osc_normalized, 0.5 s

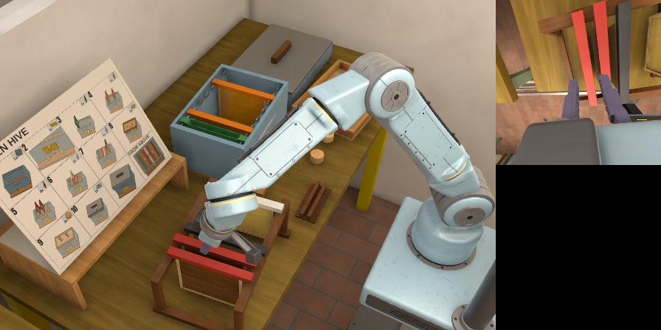R 478 403 228, 31 4 -95, 14 -99 0, 28. Camera 94 917 1125, 34 -61 -72, -87 -49 0

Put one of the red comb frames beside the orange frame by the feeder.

[0.009, 0.003, -0.137, 0.000, 0.000, 0.000, 0.23]
